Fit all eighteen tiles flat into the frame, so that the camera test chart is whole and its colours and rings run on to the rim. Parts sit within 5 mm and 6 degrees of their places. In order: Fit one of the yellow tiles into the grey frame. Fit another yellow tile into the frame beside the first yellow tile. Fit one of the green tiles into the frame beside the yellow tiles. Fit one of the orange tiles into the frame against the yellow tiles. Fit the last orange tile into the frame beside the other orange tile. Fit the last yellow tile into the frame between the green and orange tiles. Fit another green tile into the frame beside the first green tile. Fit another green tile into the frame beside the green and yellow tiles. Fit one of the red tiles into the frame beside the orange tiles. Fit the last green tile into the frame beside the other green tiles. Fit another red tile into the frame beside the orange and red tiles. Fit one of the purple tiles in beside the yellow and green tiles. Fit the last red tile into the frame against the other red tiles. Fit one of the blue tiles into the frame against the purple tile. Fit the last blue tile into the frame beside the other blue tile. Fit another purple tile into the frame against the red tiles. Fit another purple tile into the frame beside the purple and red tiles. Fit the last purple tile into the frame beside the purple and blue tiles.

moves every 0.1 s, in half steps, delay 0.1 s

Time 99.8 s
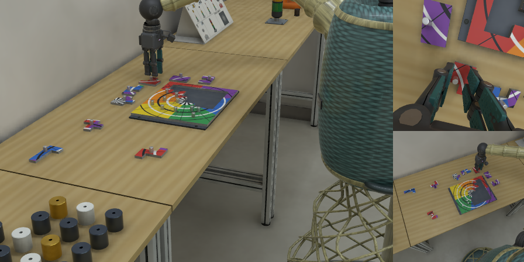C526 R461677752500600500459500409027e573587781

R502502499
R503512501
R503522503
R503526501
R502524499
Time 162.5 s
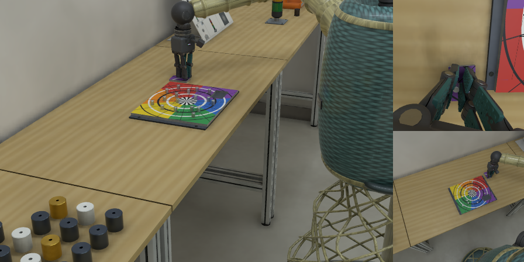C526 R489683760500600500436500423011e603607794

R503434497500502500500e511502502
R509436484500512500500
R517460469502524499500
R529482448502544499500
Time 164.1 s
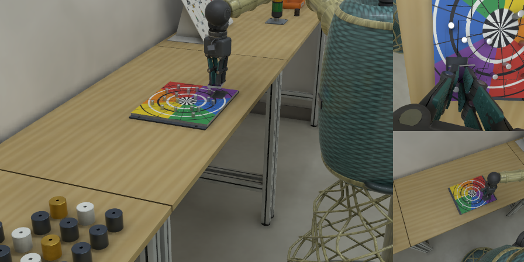C526 R520672710500600501421499561011e605604794

R505532490
R502528495500504500500
R502518499500502500500
hold
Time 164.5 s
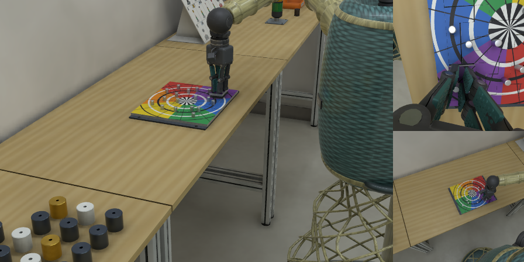C526 R521678708500600500426500567011e603603794

R499502498
hold
hold
hold
hold
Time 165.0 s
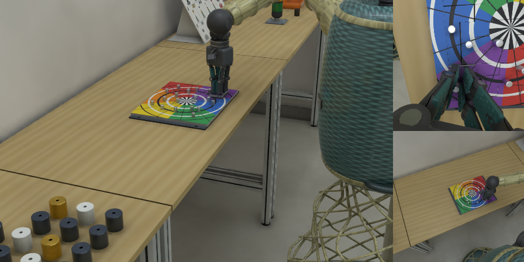C526 R521679708500600500425500567011e603603794

R502502499
R502504499
R500508500
R500510500
R500510500
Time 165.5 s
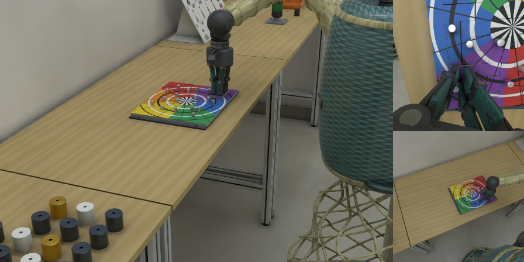C526 R521680708500600500425500567011e603603794

R501508497
hold
hold
R500500500
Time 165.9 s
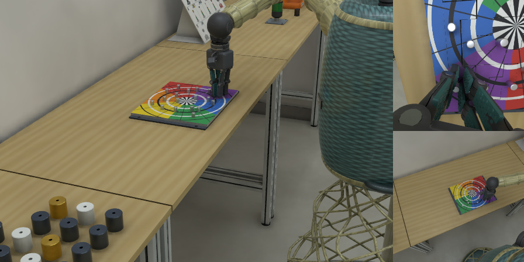C526 R521682708500600500425500567011e602604794

hold
R500500500500500500510
R499500498500500500507
hold
hold
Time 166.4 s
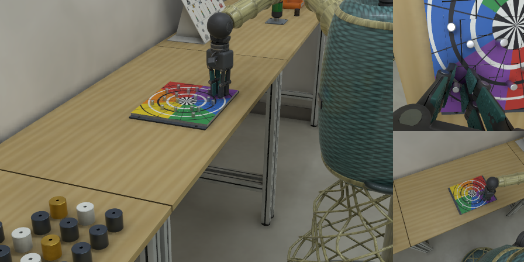C526 R521682708500600500425500567018e602604794

hold
hold
R500472500
R500444500500500500540
R501432497500500500540
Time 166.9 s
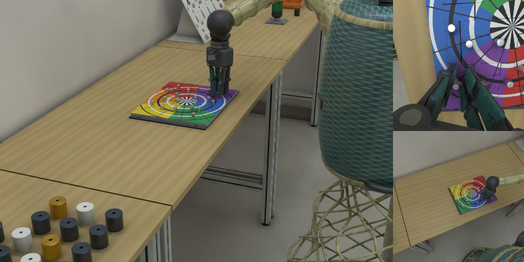C526 R521678708500600500425500567018e603603794

R501428497500500500540
R499412498500500500540
R498394501500500500540e504476494
R500386500502500499540e502468493
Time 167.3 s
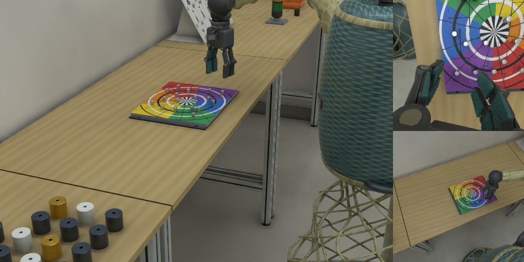C526 R521660708499600500425500567070e605600794

R499386498501500497531e494474494
R499390498e494472494
R497398499e495464491
R499410498500500500500
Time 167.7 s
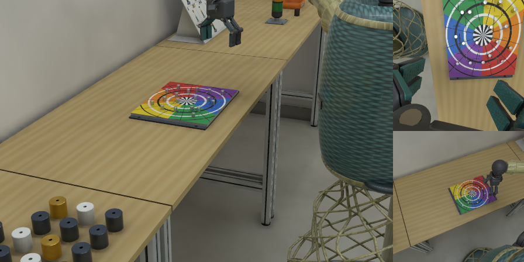C526 R521635708500600500426500567112e605595792

R499424498
R499446498
R499464498
R499482498
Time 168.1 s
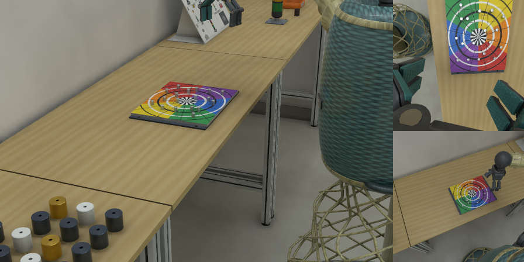C526 R521622708499600500426500567112e605588790

R499492498
R500498500
R500498500
hold
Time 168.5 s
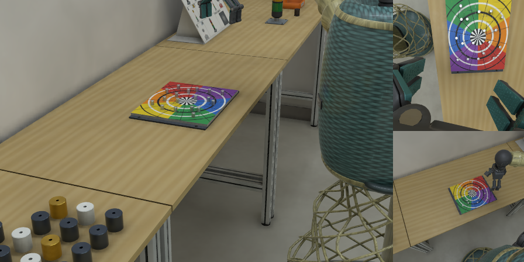C526 R521619708500600500426500567112e605587790

hold
hold
hold
hold
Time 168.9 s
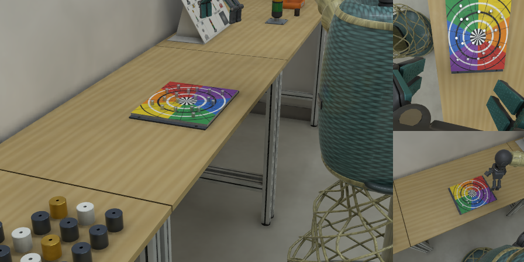C526 R521619708500600500426500567112e605587790

hold
hold
hold
hold
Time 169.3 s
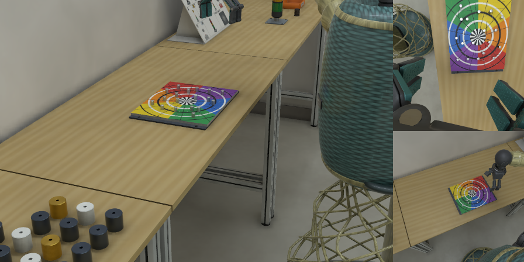C526 R521619708500600500426500567112e605587790

done
